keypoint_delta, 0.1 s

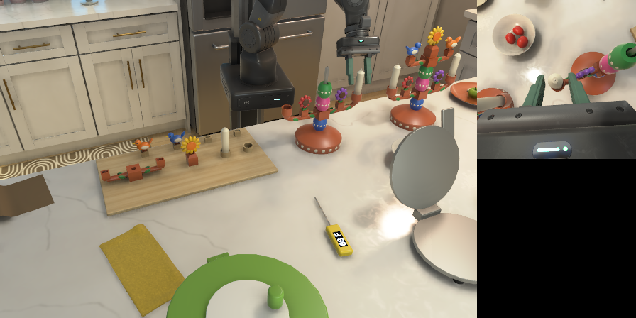R 347 519 1092, 5 83 -56, -100 0 -9, 38. Base. Camera 1613, 0 59 81, 100 0 0

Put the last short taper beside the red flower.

R500490507 B500500500
